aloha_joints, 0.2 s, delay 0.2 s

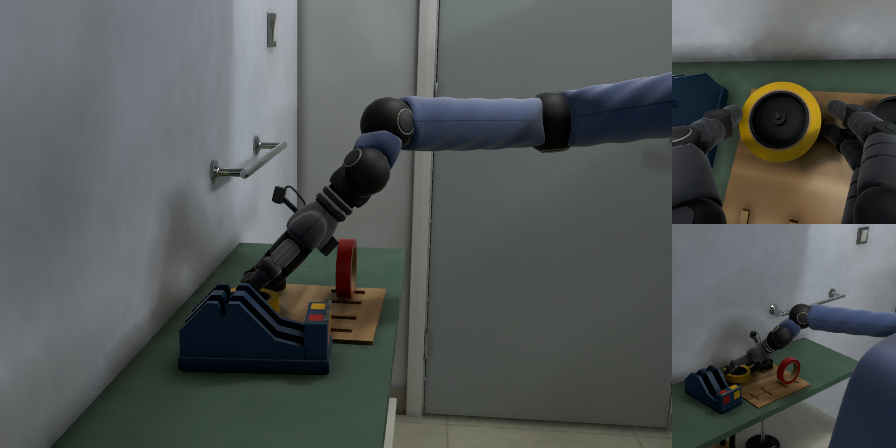R joints 75 38 -79 101 -51 -33 -146, 943 -49 835, 62 32 -72, 27 -95 -19, 100, tips 0 -62 177, 15 61 178, -15 60 178. Torso joints 590. Base. Camera 411 1140 1236, 30 -93 -22, -95 -31 1
[1.304, 0.656, -1.381, 1.755, -0.895, -0.569, -2.555, 0.65, 0.000, -0.062, 0.177, 0.015, 0.061, 0.178, -0.015, 0.060, 0.178, 0.590, 0.000, 0.000, 0.000]

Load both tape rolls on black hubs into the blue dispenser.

[1.300, 0.666, -1.375, 1.751, -0.885, -0.551, -2.562, 0.59, 0.000, -0.057, 0.177, 0.015, 0.053, 0.178, -0.015, 0.053, 0.178, 0.590, 0.000, 0.000, 0.000]
